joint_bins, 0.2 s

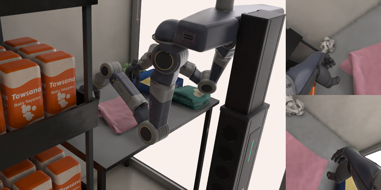R joints 16 29 -52 96 -1 -81 38, 530 -62 880, 6 0 -100, 100 1 6, 40, tips 15 19 125, 21 74 126, 4 74 125, -13 75 121, -27 77 110. L joints 18 10 -17 109 -6 -80 12, 490 238 878, 6 1 -100, -97 -23 -6, 39, tips 15 -20 124, 21 -74 126, 4 -74 125, -13 -74 122, -28 -76 109. Torso joints 594. Base. Camera -556 1014 1560, 61 -66 -44, -71 -70 6

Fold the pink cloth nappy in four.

125 127 128 115 128 140 130 110 128 127 128 128 128 128 128 128 128 128 128 128 128 128 128 114 136 122 108 103 128 171 101 128 127 128 128 128 128 128 128 128 128 128 128 128 128 128 128 128 128 128
